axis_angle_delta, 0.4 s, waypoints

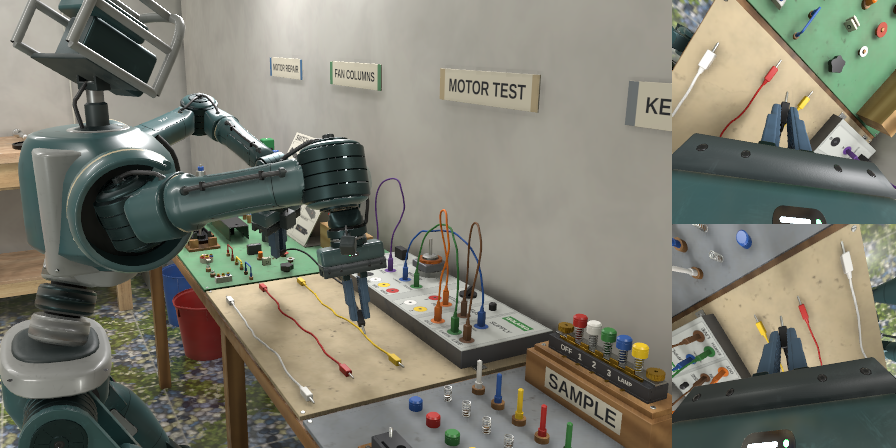R 415 -211 106, 7 -20 -98, -98 17 -10, 11. L 406 200 105, 11 27 -96, 86 45 23, 11. Base. Camera -63 -1224 572, 38 89 -26, 92 -40 -1

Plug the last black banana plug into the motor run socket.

right position: 7.0 6.6 0.2; rotation: 0.94 -0.24 -0.25 23.2; gripper: 0.0
left position: 6.9 0.8 0.2; rotation: -0.70 -0.53 0.49 26.5; gripper: 0.0
base: 0.0 0.0 0.0
